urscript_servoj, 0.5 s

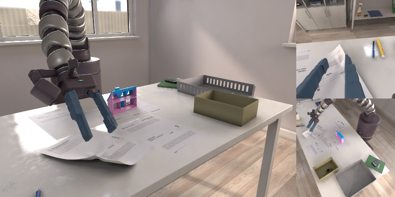R joints 18 20 10 17 -130 -6 -86, 784 -296 92, 69 -3 -72, 4 -100 8, 65. Torso joints 114. Camera 1324 -534 381, -73 60 -31, 64 77 0
servoj([0.3210, 0.3437, 0.1661, 0.3046, -2.2750, -0.1107, -1.4965])
rq_move(111)
set_torso([0.114])

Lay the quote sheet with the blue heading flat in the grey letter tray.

servoj([0.3707, 0.4053, 0.2055, 0.2366, -2.1954, -0.2484, -1.8295])
set_torso([0.113])
